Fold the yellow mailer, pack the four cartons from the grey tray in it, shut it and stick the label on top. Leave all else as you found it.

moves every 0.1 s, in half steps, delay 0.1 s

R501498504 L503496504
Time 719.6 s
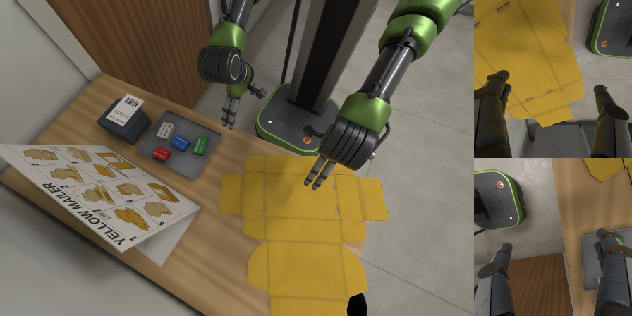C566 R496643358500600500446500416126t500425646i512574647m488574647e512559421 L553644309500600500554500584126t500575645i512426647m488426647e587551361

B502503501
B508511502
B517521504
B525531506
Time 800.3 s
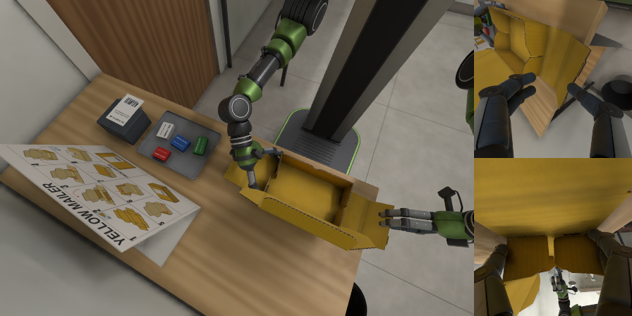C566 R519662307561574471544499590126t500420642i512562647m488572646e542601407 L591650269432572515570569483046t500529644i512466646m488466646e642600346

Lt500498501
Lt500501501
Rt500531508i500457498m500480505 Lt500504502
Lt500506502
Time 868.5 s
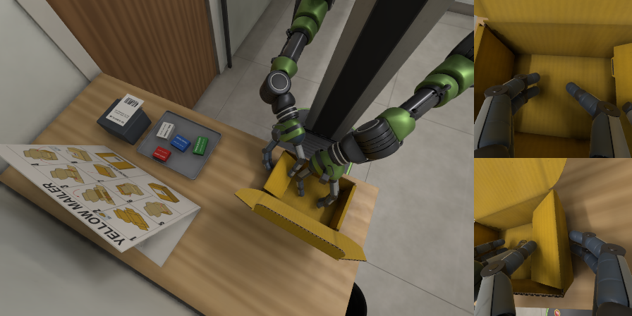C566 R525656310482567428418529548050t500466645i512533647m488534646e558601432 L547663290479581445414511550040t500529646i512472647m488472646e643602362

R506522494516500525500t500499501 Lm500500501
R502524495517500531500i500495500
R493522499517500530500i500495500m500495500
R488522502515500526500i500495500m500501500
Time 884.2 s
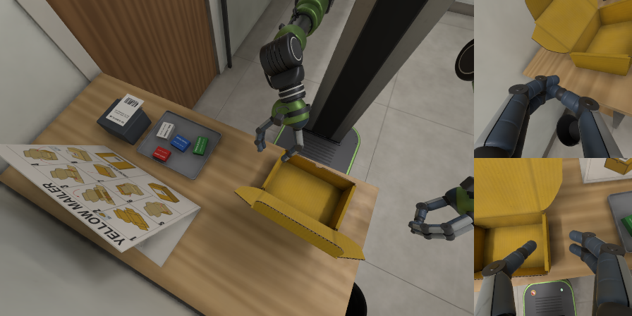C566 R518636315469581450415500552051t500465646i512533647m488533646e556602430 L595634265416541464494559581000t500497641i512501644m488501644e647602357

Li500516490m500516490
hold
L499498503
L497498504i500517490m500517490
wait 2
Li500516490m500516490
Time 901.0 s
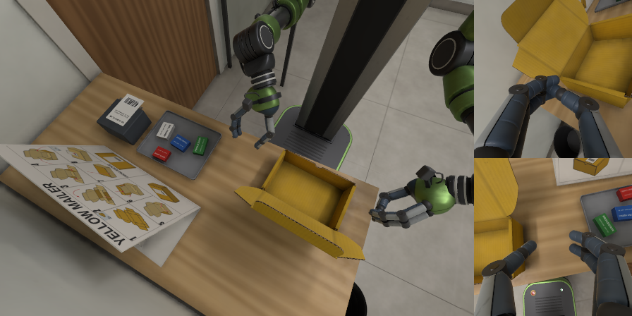C566 R501636326467581452418500557051t500465646i512533647m488533646e545602438 L575634272415541468498559581000t500497641i512501644m488501644e632602361

R384500495517490497500 L518500505509482499500i500516490m500516490
R375502500517490497500 L519500504511480498500
R375502508518490496500 L520498506512478500500i500517490
R376500517518488496500 L521498508512478500500m500517490
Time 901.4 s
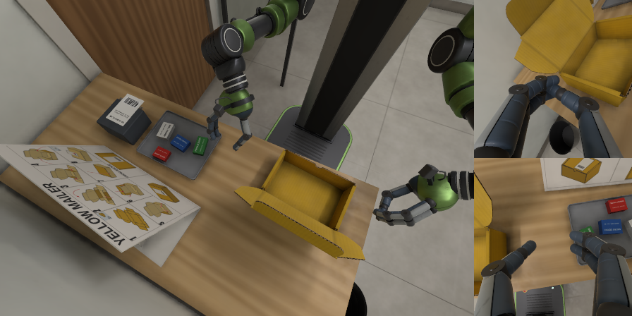C566 R483636325471585457415497552052t500465646i512534647m488535646e537603425 L578635272418544463491554583000t500497641i512501644m488501644e633602364

R378500524519488497500 L522500509512478500500
R380504531519488497500 L523500507512478500500
R382506541521488496500 L525500506513476499500i500516490m500516490
R386510548521488496500 L525500506513476499500
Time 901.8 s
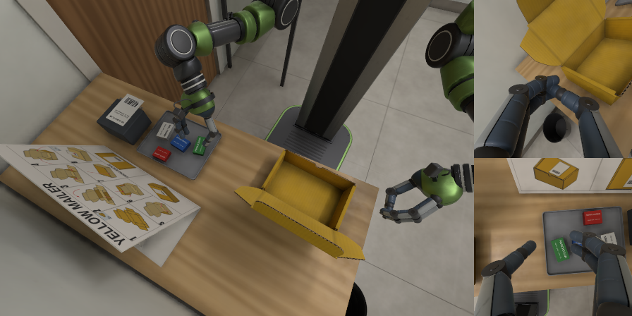C566 R460637329476590465411494545052t500465646i512534647m488535646e522600413 L582635273424547455479548585000t500497641i512501644m488501644e633603369

R398514555519490497500 L523498507513476499500i500517490
R411522558518490498500 L521498508512478500500m500517490
R427534560517492497500 L520498506512480500500
R437544561515492498500 L520500506509482499500
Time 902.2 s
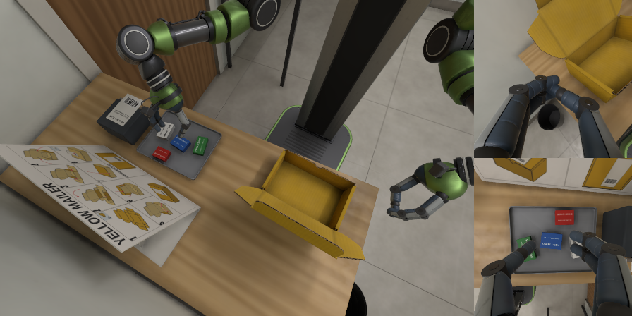C566 R441640338481595474408491538052t500465646i512534647m488535646e508594407 L586635274432552449467541585000t500497641i512501644m488501644e633603374

R446552565515492498500 L519500504509482499500i500516490m500516490
R455550559513492499500 L517500504509484499500
R472534541 L511498503i500517490
Lm500517490
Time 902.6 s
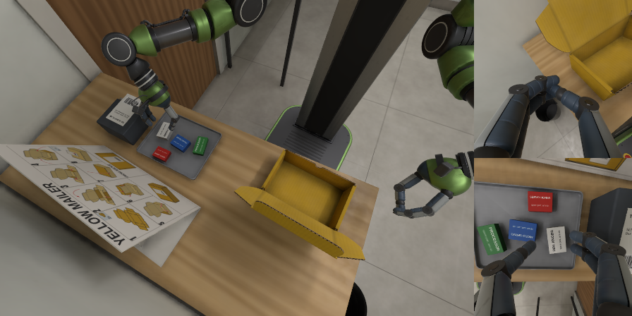C566 R430649349484597482406490532052t500465646i512534647m488535646e499590406 L590635274438555444458536583000t500497641i512501644m488501644e633602377

R499502506
hold
Li500516490m500516490
hold
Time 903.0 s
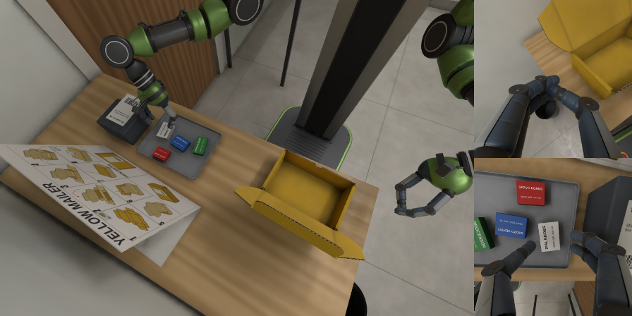C566 R429651352484597483405490531052t500465646i512534647m488535646e498590406 L590635274439556444456535583000t500497641i512501644m488501644e633602377

Li500517490
Lm500517490
hold
hold
Li500516490m500516490
hold
Li500517490
Lm500517490
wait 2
Li500516490m500516490
hold
Li500517490
Lm500517490
hold
R504514500
R508538497 Li500516490m500516490
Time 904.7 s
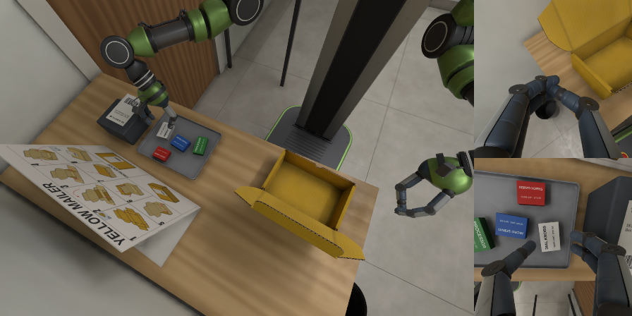C566 R429651351484597483405490531052t500465646i512534647m488535646e498590406 L590635274439556444456535583000t500497641i512501644m488501644e633602377

R510558496
R508562497 Li500517490
R504546500 Lm500517490
R503524501
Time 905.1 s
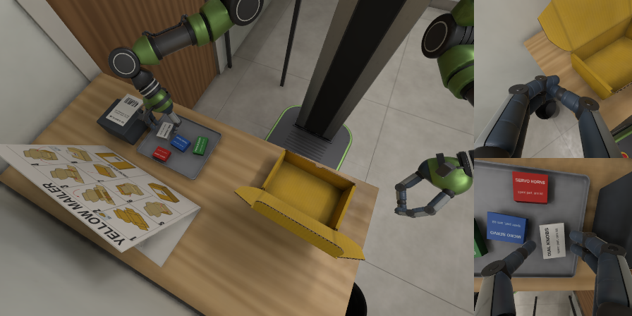C566 R430660351484597483405490531052t500465646i512534647m488535646e497589406 L590635274439556444456535583000t500497641i512501644m488501644e633602377

hold
Li500516490m500516490
hold
Li500517490
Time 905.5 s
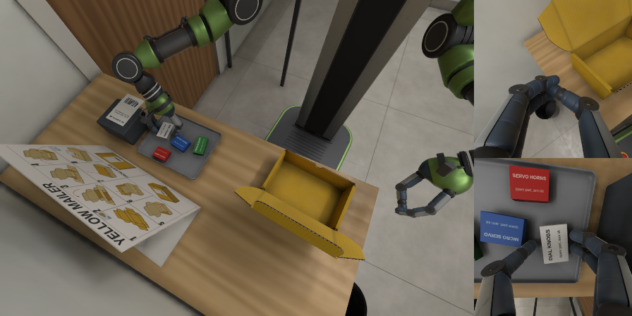C566 R430662350484597483405490531052t500465645i512534647m488535646e497589405 L590635274439556444456535583000t500497641i512501644m488501644e633602377

Rt500498500 L501500502m500517490
hold
Rt500498501
Rt500504501i500495500m500495500 Li500516490m500516490
hold
Rt500505500i500495500m500495500 Li500517490
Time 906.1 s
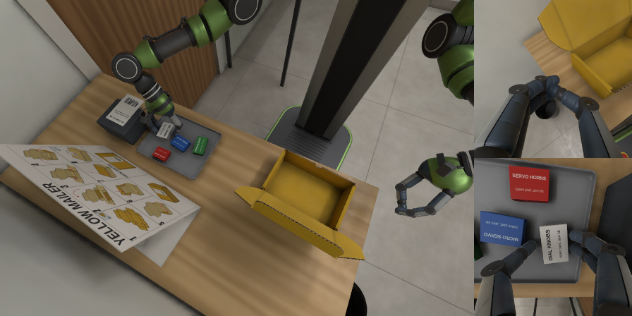C566 R430662350485597483405491531050t500466645i512532647m488533646e496589405 L590635274439556444456535583000t500497641i512501644m488501644e633602377

Rt500505500i500495500m500495500 Lm500517490
Rt500505500i500494500m500495500
Rm500495500
Rt500505500i500494500m500495500 Li500516490m500516490
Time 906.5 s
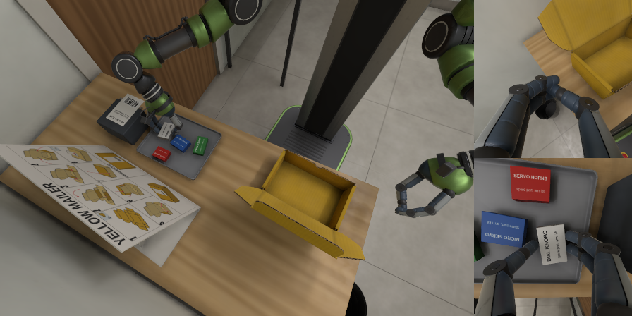C566 R430662350485597483405491531041t500469645i512526647m488527646e496589405 L591635274439556444456535583000t500497641i512501644m488501644e633602377

Ri500494500m500495500
Rt500499500i500499500m500499500 Li500517490
Rt500503499i500497498m500498499 Lm500517490
Rt500508499i500494498m500495499
Rt500512498i500492498m500493498
R500502504 Li500516490m500516490
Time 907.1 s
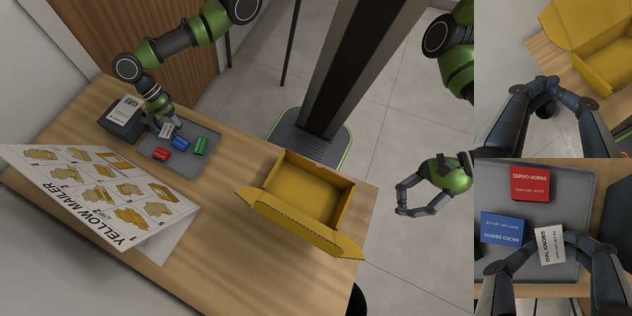C566 R430663350485597483405490531036t500470645i512523646m488524646e497589405 L590635274439556444456535583000t500497641i512501644m488501644e633602377

R500496504i500492498m500493498
R500482504 Li500517490
R501462502t500509498 Lm500517490
R503442501t500507499i500494499m500495499
R503428501
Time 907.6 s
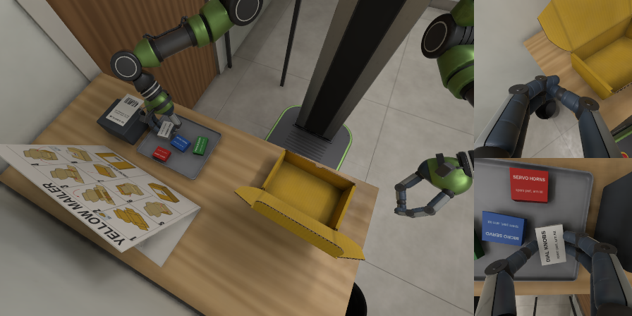C566 R430660351484597483405490531035t500471645i512523647m488524646e498590406 L590635274439556444457535583000t500497641i512501644m488501644e633602377

R503430501 Lm500516490
R501454502t500508498i500493498 Li500516490
Rt500507498
Li500517490m500517490
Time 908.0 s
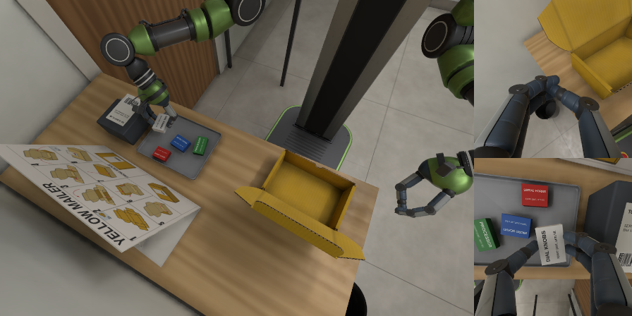C566 R430649351484597483405489531036t500471645i512523647m488524647e499590406 L590635274439556444456535583000t500497641i512501644m488501644e633602377

Ri500494498
hold
Lm500516490
Li500516490
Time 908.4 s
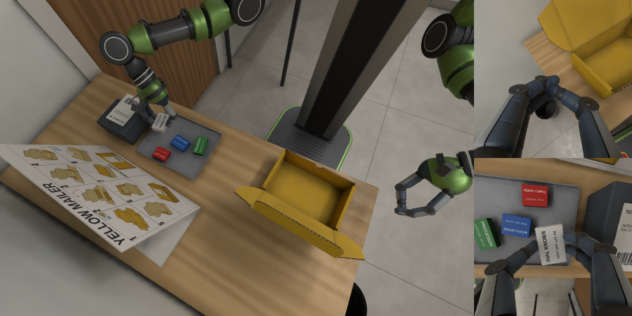C566 R430649351484597483405490531036t500471645i512523647m488524647e499590406 L590635274439556444456535583000t500497641i512501644m488501644e633602377

hold
Li500517490m500517490
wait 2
Lm500516490
Li500516490
hold
R508490483 Li500517490m500517490
R520476445500502500500
R536462411500504500500
R549456394500506500500 Lm500516490
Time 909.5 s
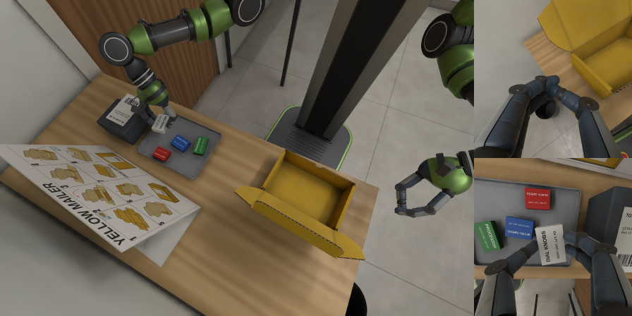C566 R431647347484597483406490531036t500471645i512523647m488524647e499590405 L590635274439556444456535583000t500497641i512501644m488501644e633602377

R564458396500506500500 Li500516490
R578464406498506501500
R595474422498506501500 Li500517490m500517490
R609482441497506499500
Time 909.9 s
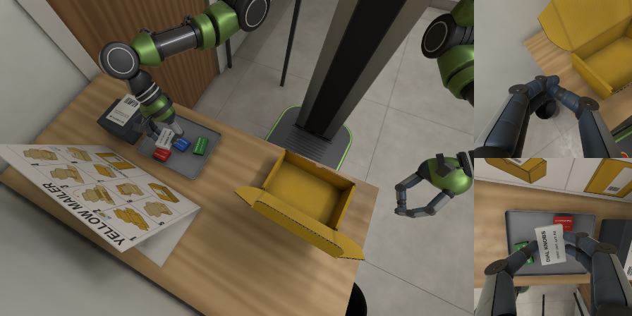C566 R441640328483597485407489535036t500471645i512523647m488524647e502589398 L590635274439556444456535583000t500497641i512501644m488501644e633602377

R619488456499506498500
R625492469499506498500 Lm500516490
R627494477500506500500
R628494481500506500500
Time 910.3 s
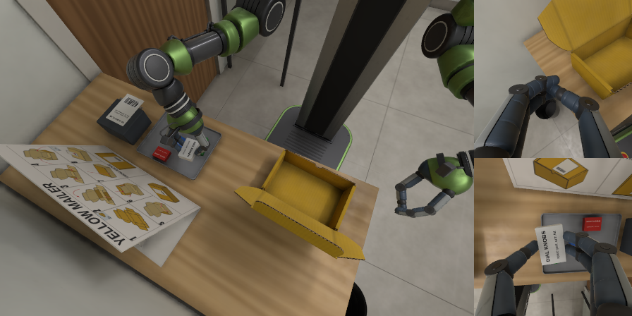C566 R462638319482597485408489538036t500471645i512523647m488524647e513593398 L590635274439556444456535583000t500497641i512501644m488501644e633602377

R626494482500506500500
R627496480499506498500 Lm500517490
R625498473499506498500
R621498464499506498500
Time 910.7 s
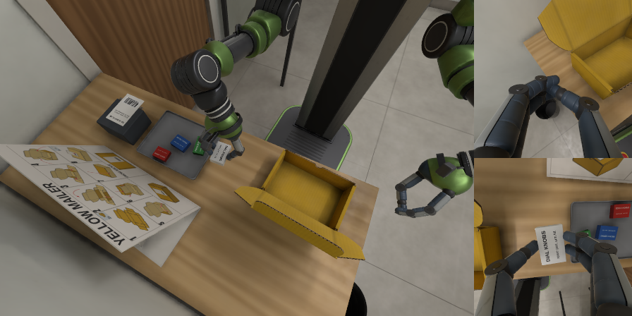C566 R485637315481597486410489542036t500471645i512523647m488524647e524598402 L590635274439556444456535583000t500497641i512501644m488501644e633602377

R618500454499506498500 Lm500516490
R615500447497506499500
R615502442500506500500t500508498i500493498m500493498
R613502439499506498500m500494498
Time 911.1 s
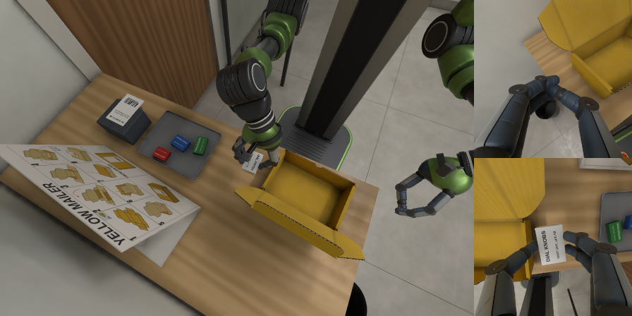C566 R506637307481597486412489546036t500471645i512523647m488524647e530598402 L590635274439556444456535583000t500497641i512501644m488501644e633602377

R612506437499508498500 Lm500517490
R611508440497508499500t500509498m500493498
R611512440497506499500t500510498i500492498m500492498
R609520441497506499500i500491498 Lm500516490
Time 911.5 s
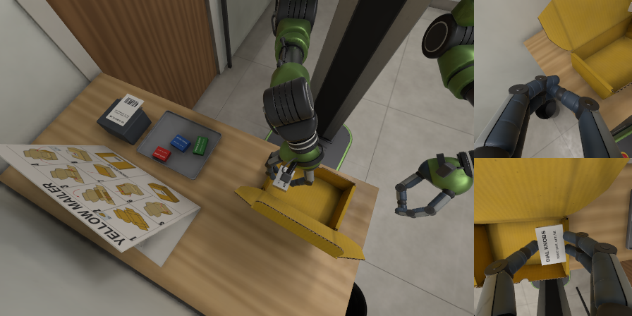C566 R526638295481597488414489550035t500471645i512523647m488524646e535597396 L590635274439556444456535583000t500497641i512501644m488501644e633602377

R596534447499506498500
R572560460
R544578477
R521586492 Lm500517490
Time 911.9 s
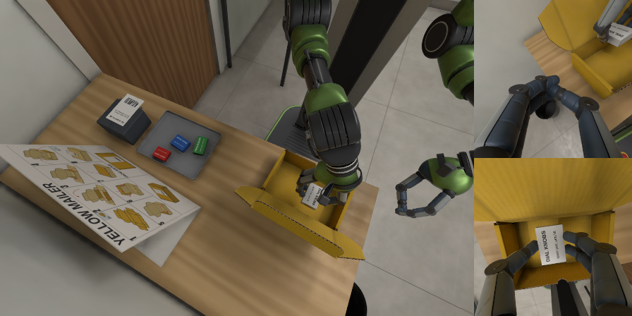C566 R544644285480597488416489553035t500471645i512523647m488524646e540593388 L591635274439556444456535583000t500497641i512501644m488501644e633602377

R506580499
R501570502
R499552503498500501500 Lm500516490
R499530503
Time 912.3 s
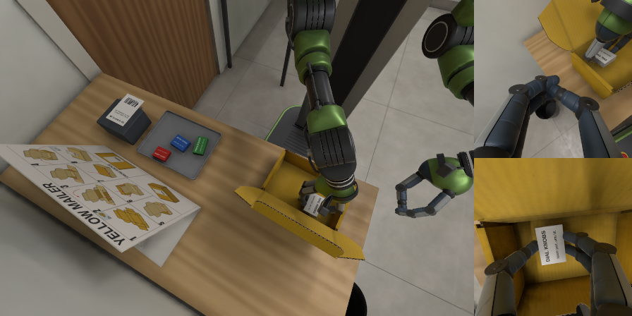C566 R547659284480597488416489553035t500471645i512523647m488524646e541592385 L591635274439556444456535583000t500497641i512501644m488501644e633602377

R499510503t500509498i500493498m500493498
Rt500507498i500494498m500494498
Rt500508498i500493498m500493498 Lm500517490
Rt500509498i500491498m500492498
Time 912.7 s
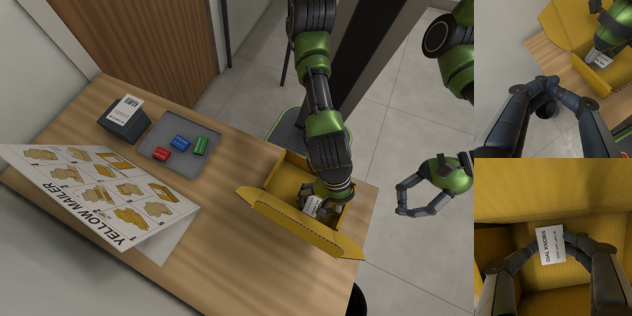C566 R547663283480597487416490553035t500471645i512523647m488524646e541592385 L591635274439556444456535583000t500497641i512501644m488501644e633602377

Rt500510498
Lm500516490
hold
Rt500508498i500492498m500493498
R499500503t500503499i500497499m500497499
R499498503t500499500i500501500m500501500 Lm500517490
Rt500498500i500502500m500502500
Rt500497500i500503500m500503500
Rt500497500i500503500m500503500 Lm500516490
Rt500497500i500502500
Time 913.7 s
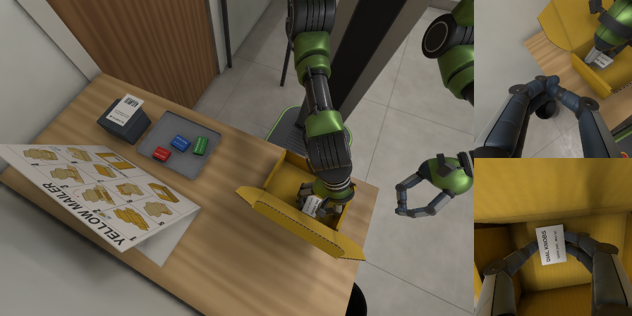C566 R547663284480597488416490553039t500470645i512526647m488526646e541592385 L591635274439556444456535583000t500497641i512501644m488501644e633602377

hold
Rt500498500
Lm500517490
hold
R498498504t500498501
Lm500516490
hold
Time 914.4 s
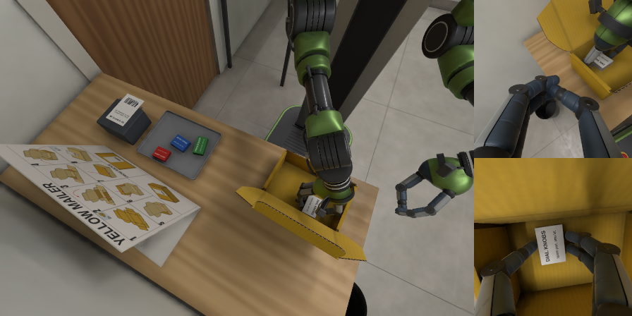C566 R547663284480597488416489553044t500467645i512527647m488528646e541592385 L591635274439556444456535583000t500497641i512501644m488501644e633602377

hold
hold
Rt500500499 Lm500517490
hold
hold
Rt500501500 Lm500516490
hold
hold
hold
Lm500517490
hold
hold
Lm500516490
hold
hold
hold
Lm500517490
hold
hold
Lm500516490
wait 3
Lm500517490
hold
hold
R499460503 Lm500516490
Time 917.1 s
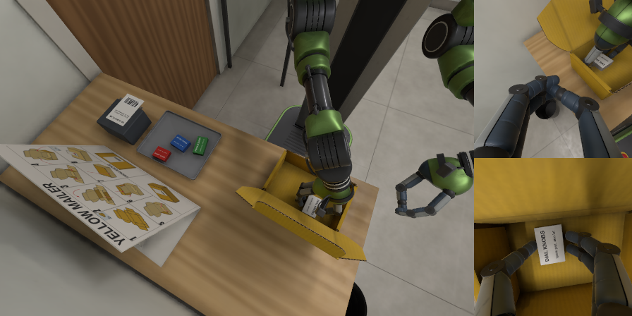C566 R547663284480597488416489553044t500467645i512527647m488528646e541592385 L591635274439556444456535583000t500497641i512501644m488501644e633602377

R497420502
R484390508t500501500i500504500m500502500
R462386519499500498500t500502501 Lm500517490
R433410540499498498500
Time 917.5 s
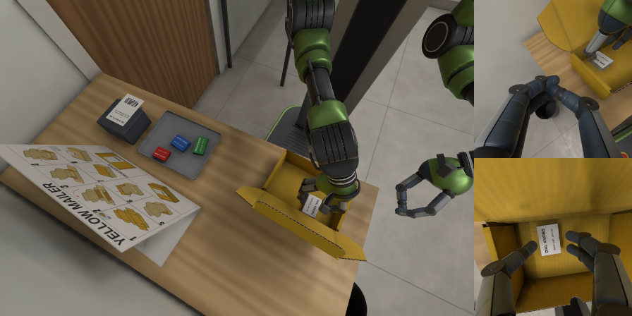C566 R546652284480597487416490553044t500467645i512528647m488529646e541593387 L591635274439556444456535583000t500497641i512501644m488501644e633602377

R409442562499498498500
R395468578499498498500m500501500 Lm500516490
R391480583499498498500
R392486584501496497500t500499500
